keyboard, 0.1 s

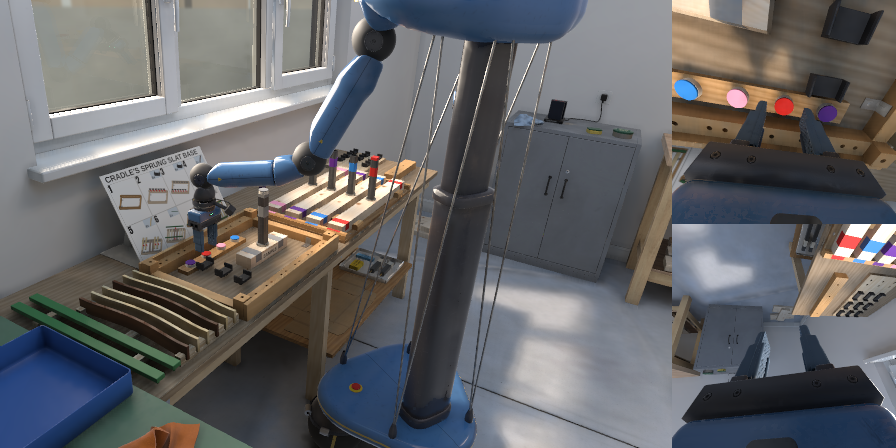R 526 428 2022, 9 81 57, -99 0 15, 44. L -351 746 1427, 1 100 -1, -47 0 -88, 48. Base. Camera 790, 3 41 91, 100 -7 0

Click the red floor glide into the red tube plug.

L> f8
